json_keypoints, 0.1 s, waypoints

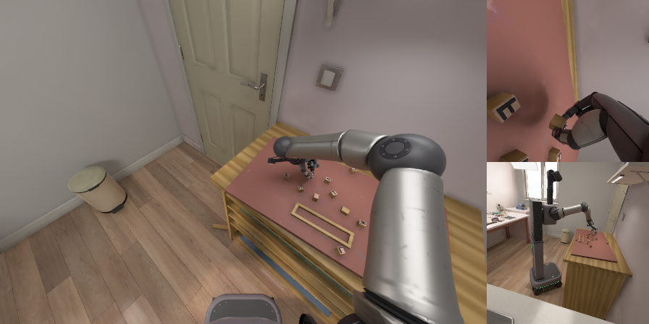R 537 -262 912, -38 -44 -82, 76 -65 0, 8, tips 14 24 104, 14 52 104, 6 38 52, -8 37 47. Base. Head 0 48. Camera 130 -2 1431, 67 0 -74, 0 -100 0
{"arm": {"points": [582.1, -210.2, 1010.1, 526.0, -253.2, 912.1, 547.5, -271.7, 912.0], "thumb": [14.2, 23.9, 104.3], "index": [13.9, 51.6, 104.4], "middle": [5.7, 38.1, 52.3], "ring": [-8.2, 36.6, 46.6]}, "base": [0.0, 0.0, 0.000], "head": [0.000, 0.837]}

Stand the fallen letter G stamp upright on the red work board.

{"arm": {"points": [578.6, -211.7, 1000.1, 526.5, -257.1, 901.5, 541.6, -270.1, 901.4], "thumb": [14.4, 34.0, 100.9], "index": [15.0, 42.5, 101.3], "middle": [5.7, 38.1, 52.2], "ring": [-8.2, 36.1, 47.0]}, "base": [-0.2, 0.1, 0.000], "head": [0.000, 0.844]}
